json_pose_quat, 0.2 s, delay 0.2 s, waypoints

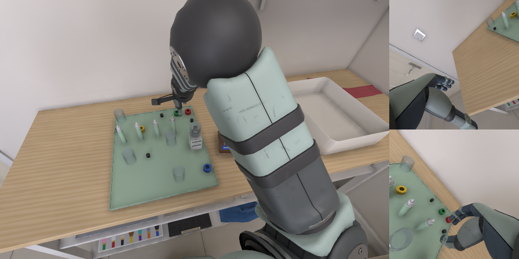R 570 -267 145, 0 0 -100, 92 -39 0, 33, tips 12 16 104, 20 63 105, 5 62 106, -8 34 55. L 457 327 203, 0 0 -100, -100 0 0, 81, tips 13 10 103, 18 -89 104, 3 -89 105, -11 -90 102. Base. Head -33 48. Camera 120 -42 598, 56 -36 -75, -54 -84 0
{"right": {"position": [0.570, -0.267, 0.145], "rotation": [0.000, 0.833, 0.553, 0.000], "gripper": 0.033, "thumb": [0.012, 0.016, 0.104], "index": [0.020, 0.063, 0.105], "middle": [0.005, 0.062, 0.106], "ring": [-0.008, 0.034, 0.055]}, "left": {"position": [0.457, 0.327, 0.203], "rotation": [0.001, 0.707, -0.707, -0.001], "gripper": 0.081, "thumb": [0.013, 0.010, 0.103], "index": [0.018, -0.089, 0.104], "middle": [0.003, -0.089, 0.105], "ring": [-0.011, -0.090, 0.102]}, "base": [0.000, 0.000, 0.000], "head": [-0.574, 0.845]}

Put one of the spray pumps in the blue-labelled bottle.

{"right": {"position": [0.589, -0.246, 0.131], "rotation": [-0.001, 0.822, 0.569, 0.001], "thumb": [0.012, 0.016, 0.105], "middle": [0.005, 0.061, 0.105]}, "left": {"position": [0.458, 0.326, 0.203], "rotation": [0.000, 0.707, -0.707, 0.000]}, "head": [-0.571, 0.845]}
